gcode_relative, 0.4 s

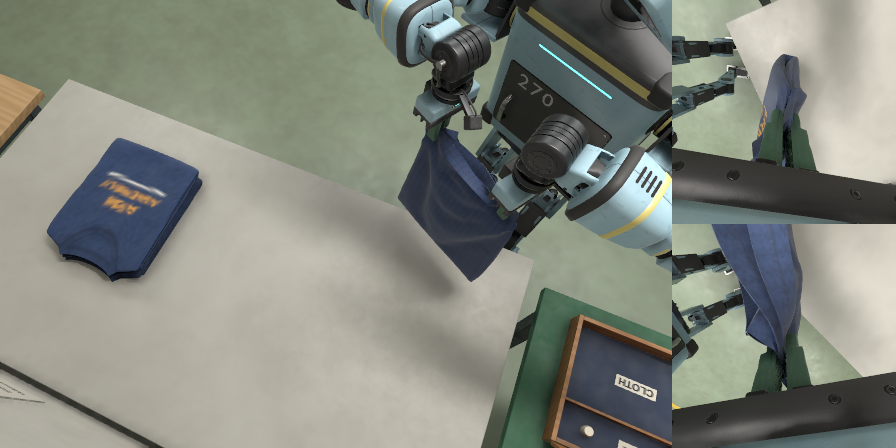R 357 -101 1193, 0 1 -100, 99 -10 0, 7. L 381 106 1193, 0 0 -100, 99 -12 0, 5. Base. Camera 870 198 1980, -27 -32 -91, -77 64 0

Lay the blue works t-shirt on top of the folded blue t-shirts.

T1 G91 G1 X-0.3 Y-4.1 Z0.4 A0.1 B0.1 C5.1 S4.9
T2 G91 G1 X-19.6 Y-2.6 Z-0.2 A-0.1 B-0.2 C5.2 S0.0
